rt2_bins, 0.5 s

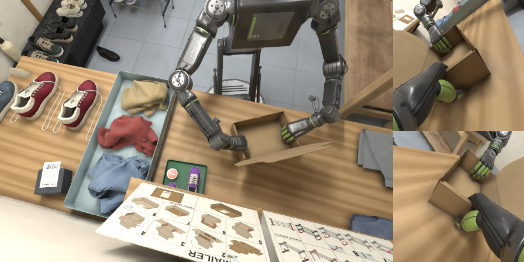R 503 -133 17, 1 2 -100, -18 98 1, 4, tips 15 42 123, 21 61 124, 4 61 125, -12 62 121, -27 62 109. L 452 125 17, 5 -16 -99, -21 96 -16, 8, tips 15 -34 124, 21 -56 124, 4 -58 124, -12 -60 121, -28 -61 109. Base. Camera 802 -332 1078, -34 1 -94, 6 100 -1

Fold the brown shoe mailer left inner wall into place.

0 127 129 129 129 128 125 255 124 107 138 128 138 132 128 132 130 128 128 128 128 128 128 129 129 131 145 133 128 255 130 115 122 127 135 126 128 131 126 128 130 127 128 128 128 128 128 128
